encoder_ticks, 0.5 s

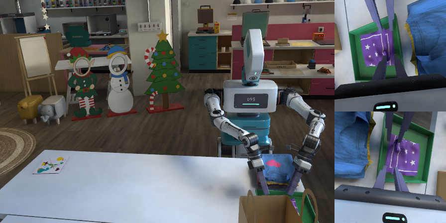R joints 84 -3 -80 31 83 -65 -58, 698 18 812, 31 29 -90, 95 -4 31, 24. L joints 83 19 -79 44 92 -67 -74, 701 128 815, 28 -35 -89, -95 4 -31, 24. Torso joints 256. Base. Camera 2014 -257 1725, -93 -13 -35, -13 99 -4
3003,2016,1133,2401,2994,1308,1389,24,2989,2267,1146,2551,3097,1283,1208,24,256,0,0,2048

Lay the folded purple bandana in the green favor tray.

3030,2029,1144,2434,2990,1281,1411,24,3015,2280,1156,2581,3092,1259,1231,24,256,0,0,2048
